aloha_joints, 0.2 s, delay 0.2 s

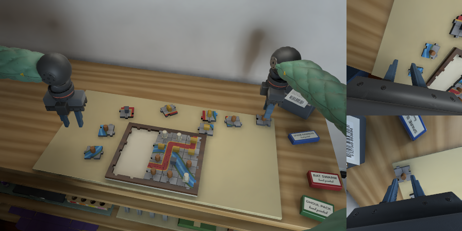R joints 111 56 -115 88 -78 83 -65, 846 -461 69, -1 1 -100, -100 -6 1, 34. L joints 109 50 -101 130 -79 84 -86, 577 148 95, 0 0 -100, 27 -96 0, 34. Torso joints 501. Camera 78 -316 733, 69 18 -70, 27 -96 2
[1.901, 0.865, -1.768, 2.263, -1.379, 1.473, -1.497, 0.31, 1.936, 0.975, -2.001, 1.539, -1.359, 1.451, -1.126, 0.31, 0.501]

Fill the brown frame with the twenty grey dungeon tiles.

[1.901, 0.865, -1.768, 2.263, -1.379, 1.473, -1.498, 0.31, 1.933, 0.973, -2.001, 1.537, -1.369, 1.444, -1.134, 0.31, 0.501]
